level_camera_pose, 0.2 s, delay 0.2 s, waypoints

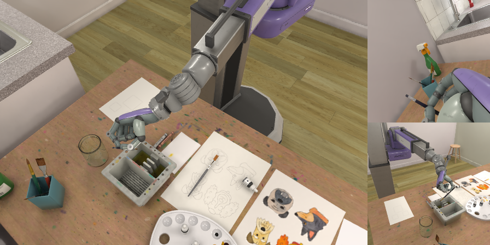R -178 607 345, -30 44 -85, -92 9 38, 0, tips 17 43 103, 19 57 103, 7 32 70, -8 28 64, -17 31 57. Camera 828, -2 81 58, 100 3 0
R455652336470544415408509538000t500500500i500500500m500500500r500500500l500500500

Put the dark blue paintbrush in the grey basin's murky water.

R456653337t501504497i501497498m500500501
